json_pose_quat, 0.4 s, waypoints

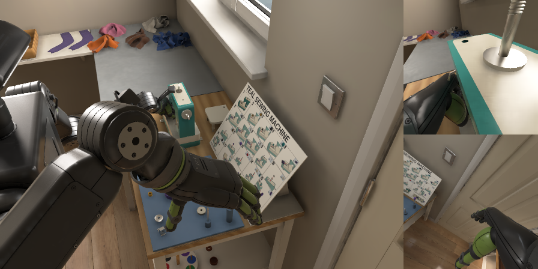R 360 -335 511, 0 0 -100, 100 0 0, 96, tips 15 -12 123, 21 106 124, 4 106 125, -13 107 122, -28 104 102. L 489 519 56, 53 -4 -85, -7 -100 0, 0, tips 18 -40 106, 20 -50 107, 6 -45 63, -10 -43 56, -22 -42 51. Base. Camera 261 -632 930, 22 73 -64, 96 -30 -1
{"right": {"position": [0.360, -0.335, 0.511], "rotation": [0.001, -0.708, -0.707, 0.000], "gripper": 0.096, "thumb": [0.015, -0.012, 0.123], "index": [0.021, 0.106, 0.124], "middle": [0.004, 0.106, 0.125], "ring": [-0.013, 0.107, 0.122], "little": [-0.028, 0.104, 0.102]}, "left": {"position": [0.489, 0.519, 0.056], "rotation": [0.009, 0.961, -0.034, 0.275], "gripper": 0.000, "thumb": [0.018, -0.040, 0.106], "index": [0.020, -0.050, 0.107], "middle": [0.006, -0.045, 0.063], "ring": [-0.010, -0.043, 0.056], "little": [-0.022, -0.042, 0.051]}, "base": [0.000, 0.000, 0.000]}

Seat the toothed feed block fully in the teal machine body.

{"right": {"position": [0.359, -0.335, 0.511]}, "left": {"position": [0.485, 0.520, 0.054], "rotation": [0.011, 0.961, -0.038, 0.275], "thumb": [0.019, -0.051, 0.100], "index": [0.022, -0.041, 0.101], "middle": [0.006, -0.044, 0.063], "ring": [-0.011, -0.043, 0.056], "little": [-0.021, -0.041, 0.051]}}
